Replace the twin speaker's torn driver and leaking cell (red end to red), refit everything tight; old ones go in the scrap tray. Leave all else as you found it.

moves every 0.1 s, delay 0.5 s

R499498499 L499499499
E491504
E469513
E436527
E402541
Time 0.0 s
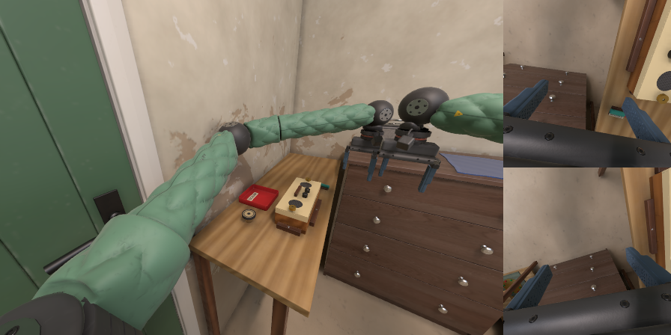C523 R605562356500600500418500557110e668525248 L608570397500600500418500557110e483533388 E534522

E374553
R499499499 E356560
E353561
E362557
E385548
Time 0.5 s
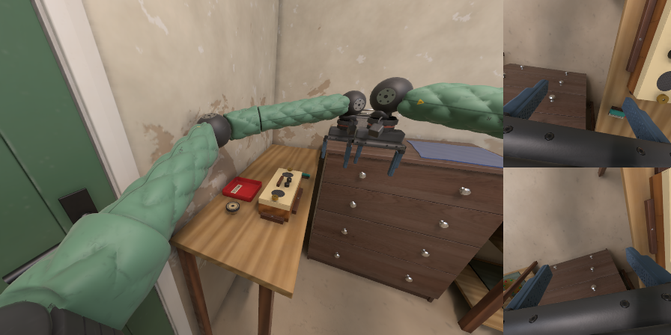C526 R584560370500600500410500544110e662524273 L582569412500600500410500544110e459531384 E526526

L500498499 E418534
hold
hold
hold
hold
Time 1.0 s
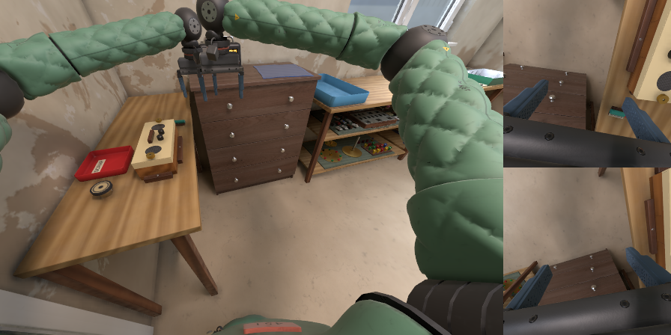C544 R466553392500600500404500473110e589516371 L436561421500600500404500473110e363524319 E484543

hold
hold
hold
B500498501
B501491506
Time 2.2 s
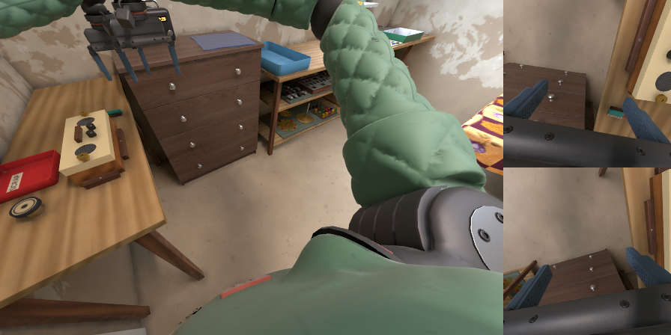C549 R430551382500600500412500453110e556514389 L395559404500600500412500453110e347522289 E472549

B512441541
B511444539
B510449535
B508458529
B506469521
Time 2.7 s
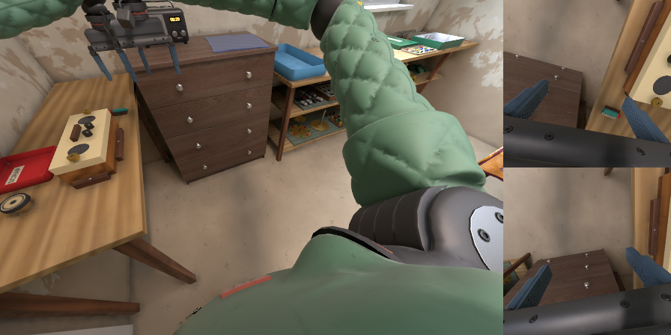C549 R430551382500600500412500453110e555514388 L395559404500600500412500453110e346522288 E472549

B504480514
B502491507
B501494507
B502489514
B504481525
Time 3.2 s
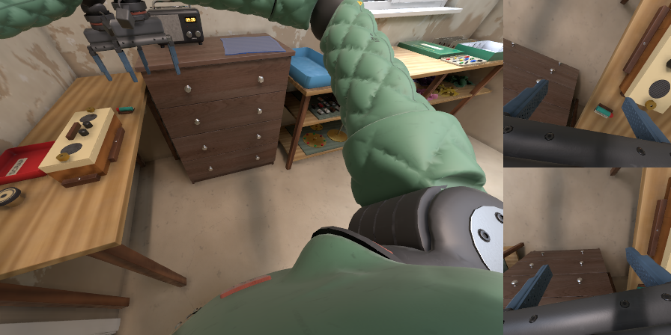C549 R430551381500600500412500453110e554514387 L395559403500600500412500453110e346522287 E472549

B506473535
B509465545
B511458554
B512453561
B514448568
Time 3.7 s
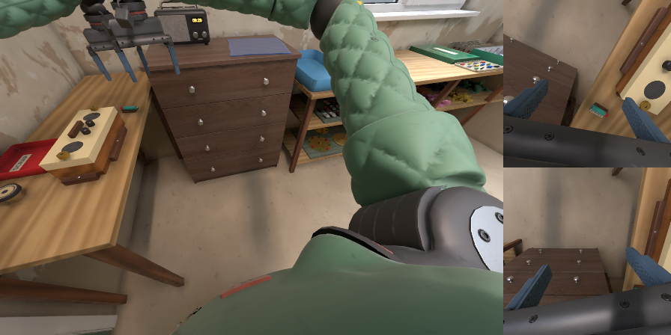C549 R430551381500600500412500453110e555514388 L395559403500600500412500453110e347522288 E472549

B516444573
B517441577
B517438581
B518436583
B518437582
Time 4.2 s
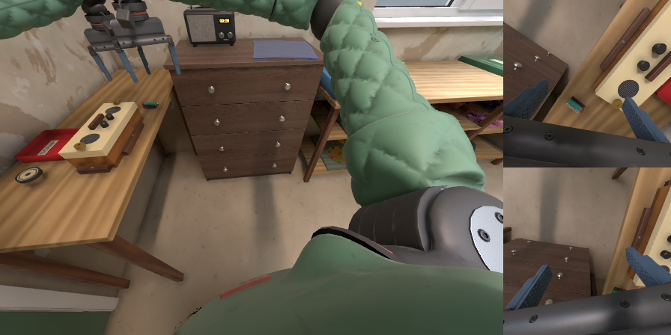C549 R430551382500600500412500453110e555514388 L395559404500600500412500453110e347522288 E472549

B518437582
B517438582
B517440579
B516444573
B514448567
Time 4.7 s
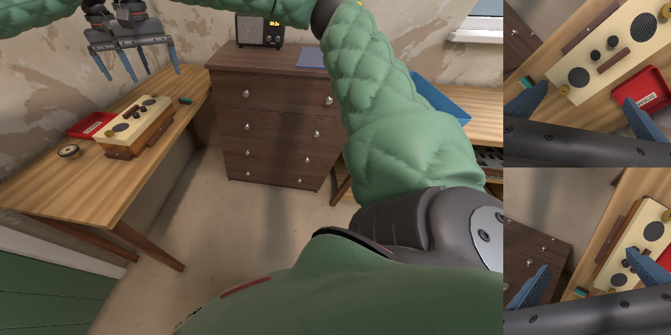C549 R430551382500600500412500453110e555514388 L395559404500600500412500453110e346522288 E472549

B512453561
B510460553
B509466545
B507473534
B504481524
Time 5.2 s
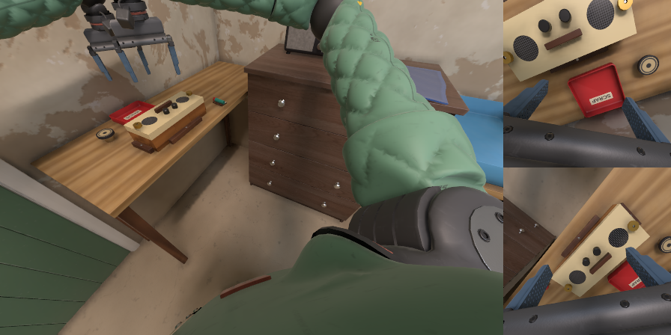C549 R430551382500600500412500453110e554514388 L395559404500600500412500453110e346522288 E472549

B502490513
hold
hold
hold
hold
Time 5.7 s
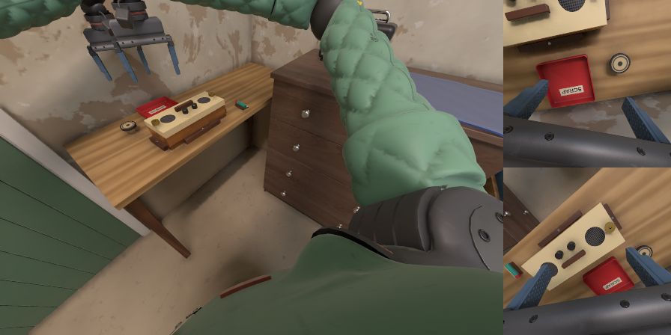C549 R430551381500600500412500453110e555514388 L395559403500600500412500453110e346522287 E472549

hold
R501497499 L500497499
R500492498e495498501 L500492498e503499505
R500485498e495491501 L500485498e503491506
R500477498e495484501 L500477498e504484506
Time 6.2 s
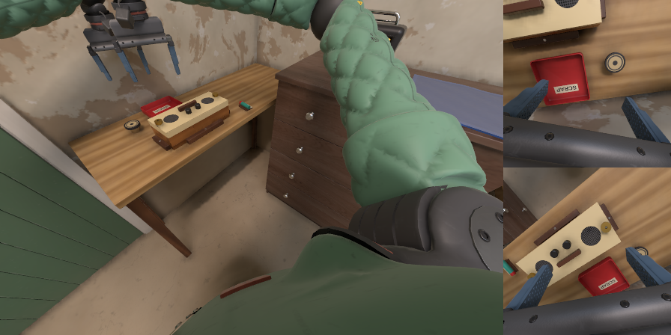C549 R430551382500600500412500453110e555514388 L395559403500600500412500453110e346522288 E472549

R501473499e495483501 L501473498e505483506
R500474499e494483501 L501474499e505484507
R500478499e494484502 L500477500e504484507
R500478499e495483502 L500477500e504483506
R500476499e495482501 L500476499e504483506
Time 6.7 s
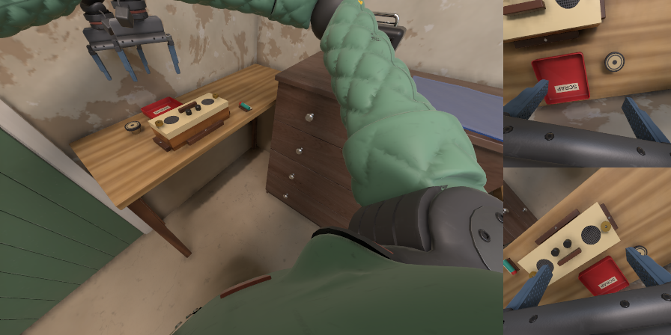C549 R430550381500600500412500453110e555514388 L395559403500600500412500453110e346521287 E472549

R500476499e495482501 L500476498e504483506
R500477498e495484501 L500478498e504484506
R500480498e495486502 L500480499e504485506
R500479499e495485502 L501479499e504485507
R500480499e495484502 L501480499e503484506
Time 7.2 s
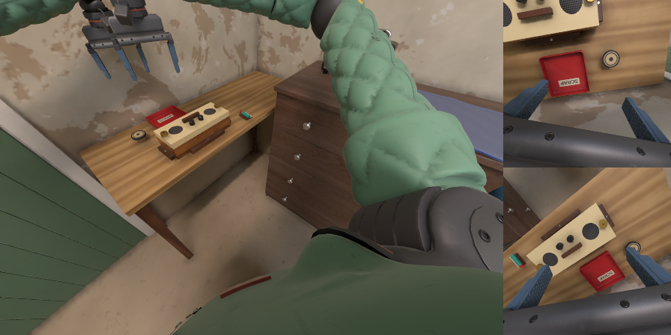C549 R430550381500600500412500453110e555514388 L395557403500600500412500453110e347521288 E472549

R500484499e495486502 L500484498e503487506
R500492498 L500491498e503495505
hold
hold
R500497499
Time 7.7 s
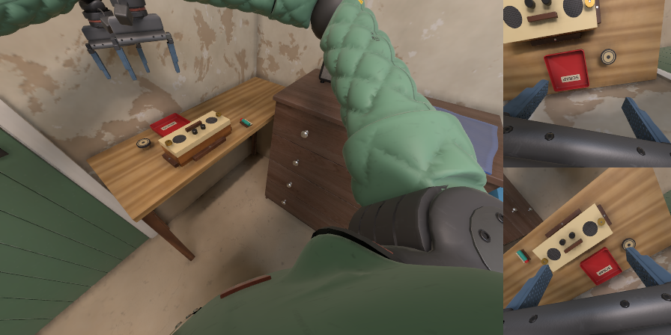C549 R430549381500600500412500453110e555514388 L395557403500600500412500453110e347521287 E472549

hold
hold
Re496493498
Re498481494
Re498474492
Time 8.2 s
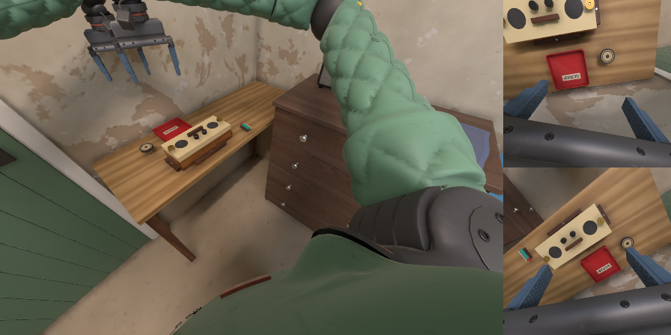C549 R430551381500600500412500453110e555514388 L395559403500600500412500453110e346522287 E472549

Re498474491
Re497474490
Re496474489
Re494474489
Re493474488
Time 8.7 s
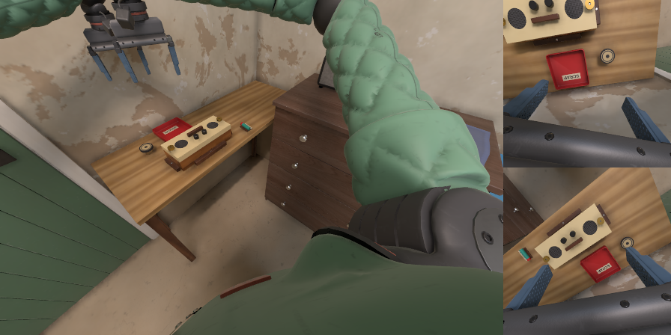C549 R430551381500600500412500453110e556509386 L395559403500600500412500453110e346521287 E472549

Re492474487
Re491475487
Re490476487
hold
Re492498499
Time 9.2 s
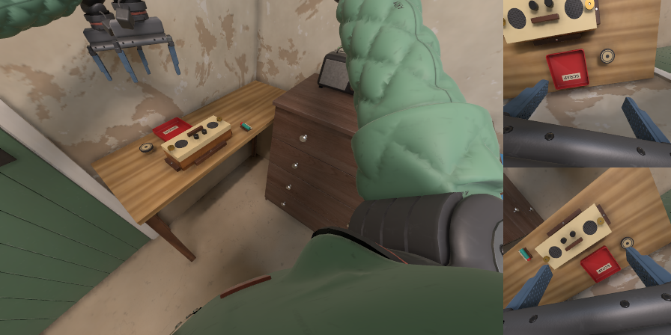C549 R430551381500600500412500453110e557493380 L395559403500600500412500453110e346521287 E472549

hold
hold
hold
hold
R505506502499501503460 L507504496500498500460
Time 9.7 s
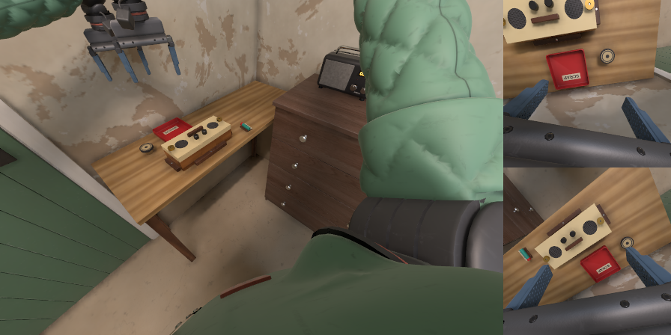C549 R430551381500600500412500453110e556479372 L395559403500600500412500453110e346522287 E472549

R511515506497501506460 L514511494500497500460
R519528512494502510460 L526521492500494500460
R523535517493503514460e539541518 L534526491500492500460
R527541519492504516460e546546516 L539531489500491500462
R528541519492504516460 L541533487500491500500
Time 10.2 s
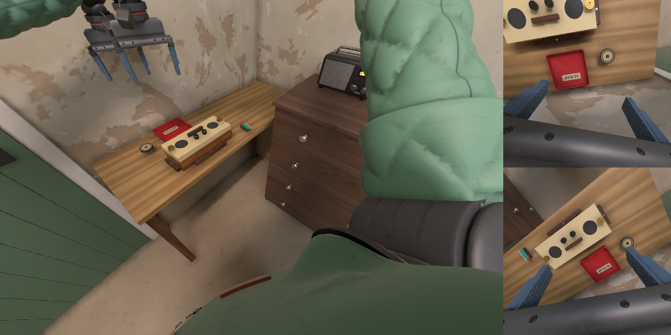C549 R430551381500600500412500453110e556478372 L395559403500600500412500452110e346522287 E472549

R526541518493504516476 L540533487500491500500e508518513
R526542518493504517500 L540534486500491500500e509515513
R526541519493504517500 L539534486500491499500
R526541519493504517500 L539534487500491499500
R525540519494504517500e539551497 L538532487500491500500
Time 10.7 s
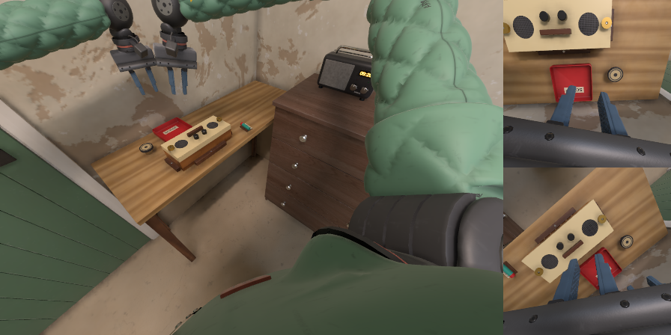C549 R441568389478597489412475459014e575493378 L410572399500600500419500442033e346526289 E472549

R525537518494504516500 L535530488500491500500
R519526514496503512500 L526522490500493500500
R512519509497502508500 L518514493500496499500
R505509503499501504500 L508506495501498499500
R501502500
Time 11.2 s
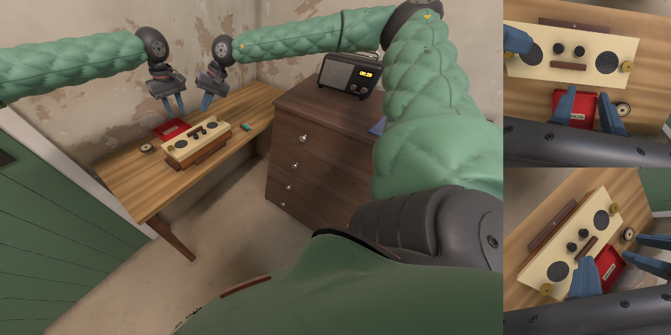C549 R454591400449584480422445470000e601520380 L431591392500600500430500429033e349533294 E472549

hold
R499498499500500500500 L500498499
R500498499
hold
R500497497
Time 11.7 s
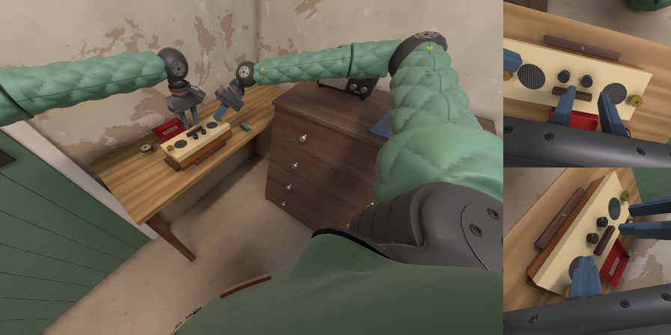C549 R461602405435573478431432476000e614536376 L441600389500600500436500423033e352539298 E472549

R499496496 L499497498
hold
hold
hold
R499500500 L500506499
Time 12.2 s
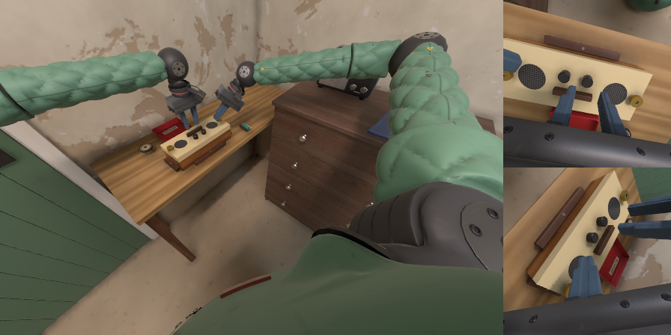C549 R461602405435573478431432476000e614536376 L441600389500600500436500423033e353539298 E472549

R499501501 L500515499e505510506
L500524499e505513506
L500527499500500500500
R500499498 L500526499
R500500499 L499519499500500500466
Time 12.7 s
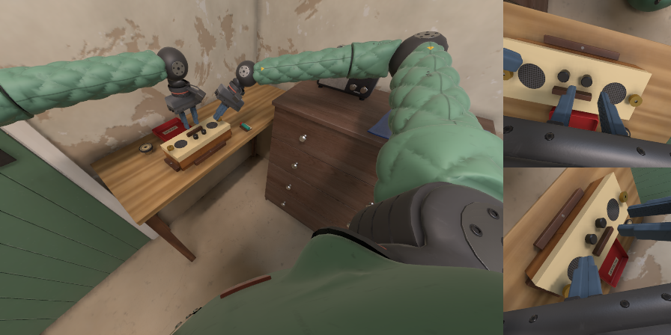C549 R461602405435573478431432476000e615536376 L441600389500600500436500423033e352539298 E472549

R500510498 L500511498
R500521498e493511505
R500525498e490510506
R500522500
R500516499
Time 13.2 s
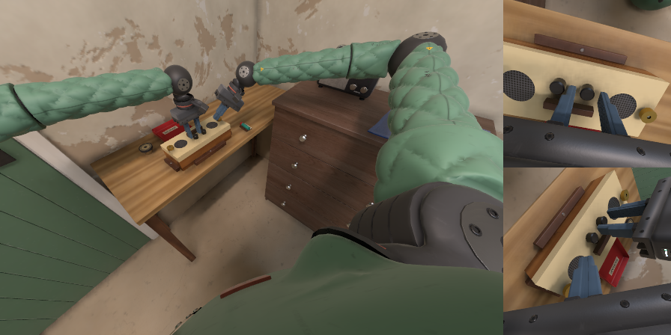C549 R461602406435573478431432476000e614536376 L441612389500600500436500423033e353544299 E472549

R500511499
R499507499
R499509499 L499498499
L499494500
L500490500
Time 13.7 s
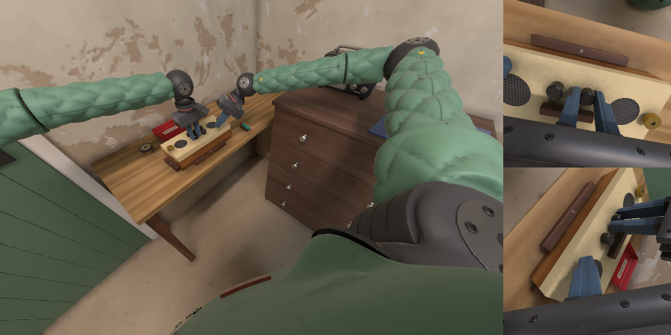C549 R461613406435573478431432476000e613539377 L441614389500600500436500423021e353546299 E472549

R500510499 L500486500
L500482499
L499491498
L499497499
hold
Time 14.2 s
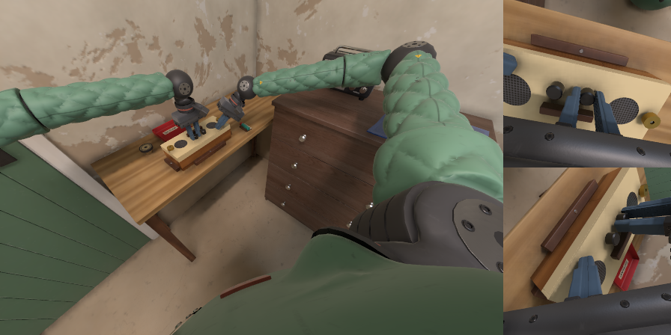C549 R461614406435572478432431476000e612541378 L441614390500600500436500423021e353546300 E472549

hold
L498493498
L493487496
L482484490e490493490
L470487484e481495481
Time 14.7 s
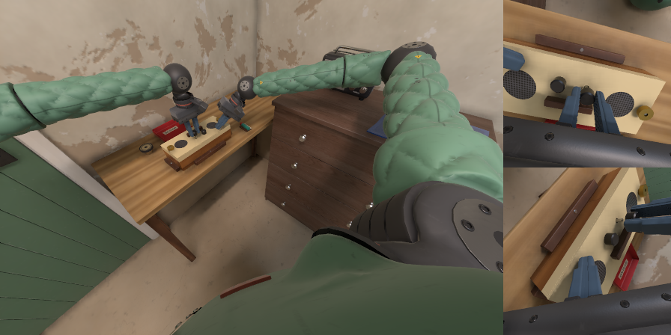C549 R461614407434572478432431476000e613542379 L441610390500600500436500423021e353544300 E472549

L458493479e474497472
L451500475
L449506474
L449509474
L451514474e474510464
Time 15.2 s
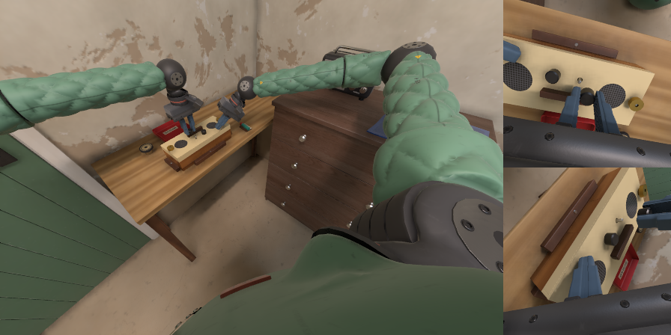C549 R461615406434572477432430476000e613542378 L436606387500600500436500423021e350542297 E472549

L453518475e477508465
L454523476
L456528477
L461532480
L465536482
